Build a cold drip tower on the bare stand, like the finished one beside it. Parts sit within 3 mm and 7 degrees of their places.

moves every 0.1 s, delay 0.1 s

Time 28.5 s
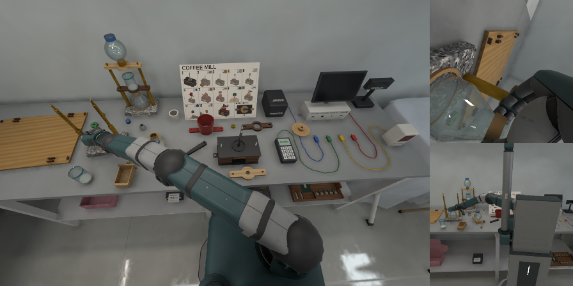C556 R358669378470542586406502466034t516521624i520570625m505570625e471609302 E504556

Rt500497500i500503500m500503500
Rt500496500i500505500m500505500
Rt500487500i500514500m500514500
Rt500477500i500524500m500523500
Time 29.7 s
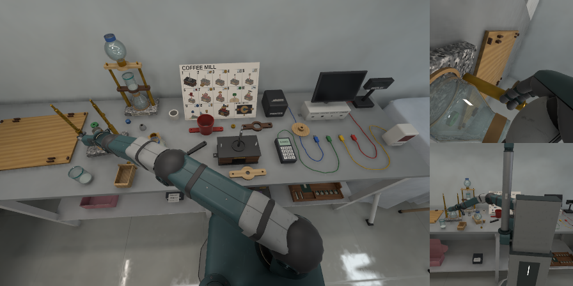C556 R359668378470542586406502466089t516495624i521599625m504599626e471609302 E504556

R501498498
R501498496
R503493492
R506488486500499500500
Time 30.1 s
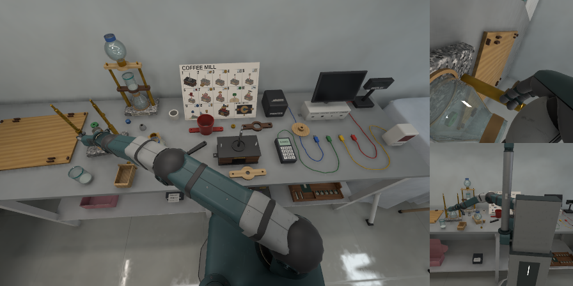C556 R359667376469542585406502465089t516495624i521599625m504599626e471605301 E504556

R508480479499498500500
R509476473499498500500
R508472466496498500500
R507469461493498500500
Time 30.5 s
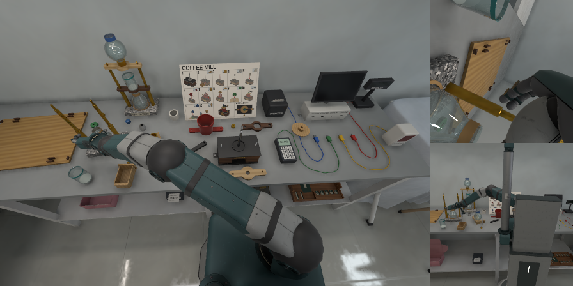C556 R362658364466544584407500463089t516495624i521599625m504599626e473587297 E504556

R510469463489500500500
R514474468485503499500
R518484479483506499500
R520494490482508500500
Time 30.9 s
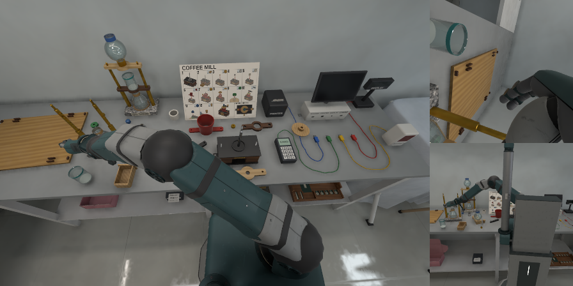C556 R368648351469559575406494466089t516495624i521599625m504599626e479571290 E504556

R520499498482510500500
R520500500483510500500
R521500500483511500500
R521500501484511500500
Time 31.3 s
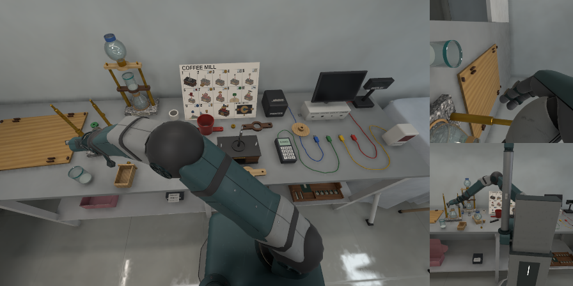C556 R377648349479576561402487483089t516495624i521599625m504599626e484565290 E504556

R521500501484512499500
R520500501484512499500
R521500500485512500500
R521501501485513500500
